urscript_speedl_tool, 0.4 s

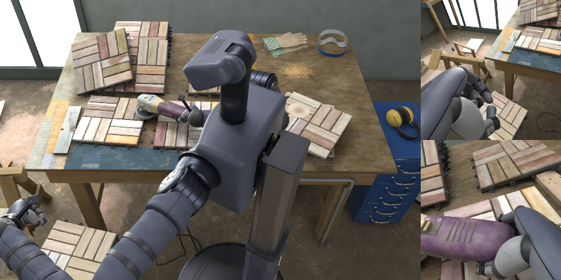R -122 1302 1284, -63 72 28, 53 13 84, 36, tips 13 13 127, 19 72 125, 4 57 125, -12 58 122, -27 61 109. L -489 1057 633, 35 88 31, 66 0 -75, 0, tips 18 -37 106, 19 -56 108, 6 -44 74, -10 -40 66, -21 -39 60. Base. Camera 1380, 0 75 66, 100 -1 0

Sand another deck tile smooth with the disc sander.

speedl(in_tool([0.079, -0.057, 0.118, 0.07, -0.09, -0.08]), a=5) # right
rq_move(198) # right
set_thumb([-0.015, 0.001, 0.002]) # right
set_index([0.000, 0.000, 0.000]) # right
set_middle([0.000, 0.000, 0.000]) # right
set_ring([0.000, 0.000, 0.000]) # right
set_little([0.000, 0.000, 0.000]) # right
speedl(in_tool([0.000, 0.000, 0.000, 0.00, 0.00, 0.00]), a=5) # left
rq_move(255) # left
set_thumb([0.000, 0.000, 0.000]) # left
set_index([0.000, 0.000, 0.000]) # left
set_middle([0.000, 0.000, 0.000]) # left
set_ring([0.000, 0.000, 0.000]) # left
set_little([0.000, 0.000, 0.000]) # left
set_base([0.000, 0.000, 0.000])
